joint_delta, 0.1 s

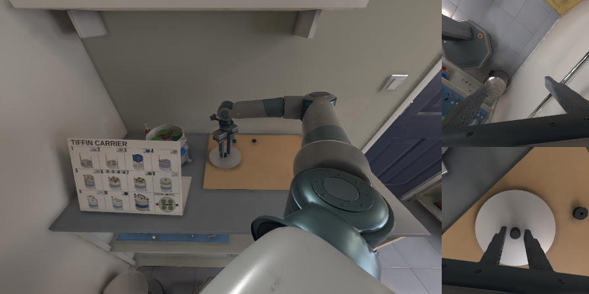R joints 81 74 -93 107 -96 80 37, 512 -489 894, 0 0 -100, -7 -100 0, 39. L joints 61 128 -39 129 121 -99 11, 199 554 1194, 0 0 -100, 0 100 0, 128. Torso joints 727. Base. Head -45 41. Camera 112 -59 1460, 53 -53 -66, -70 -71 0

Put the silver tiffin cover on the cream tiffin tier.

R496500499501497495501500 B500500500
